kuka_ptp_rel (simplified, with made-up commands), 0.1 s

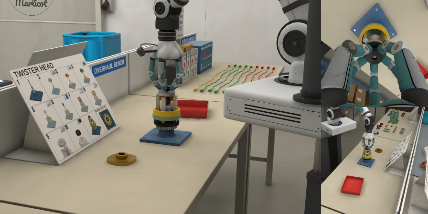R joints -2 18 116 0 46 72, 528 20 183, 0 0 -100, 34 -94 0, 28, tips 0 -21 146, 22 -6 146, 13 18 146, -14 18 146, -22 -7 147. Torso joints 745. Camera -504 1169 490, 66 -71 -24, -73 -68 1

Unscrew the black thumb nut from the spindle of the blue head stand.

PTP_REL {A1 0.01, A2 -0.08, A3 -0.05, A4 0.04, A5 0.17, A6 -11.37}
GRIP(13.1)
